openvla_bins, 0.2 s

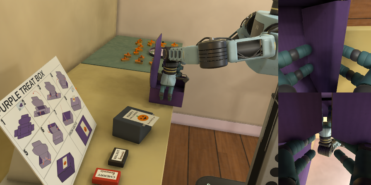R 169 -107 1437, -21 38 -90, 97 15 -16, 30, tips 18 -23 131, 19 23 131, -19 26 131, -19 -26 131. L 125 32 1289, -8 91 41, -20 39 -90, 36, tips 19 26 110, 19 -26 111, -19 -27 111, -19 26 111. Base. Camera 1406, 8 -91 -40

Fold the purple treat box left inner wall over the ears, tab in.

128 128 128 128 128 128 82 128 128 128 128 128 128 128 128 128 128 128 128 128 128 128 128 128 128 84 128 128 128 128 128 128 128 128 128 128 128 128 128 128 128
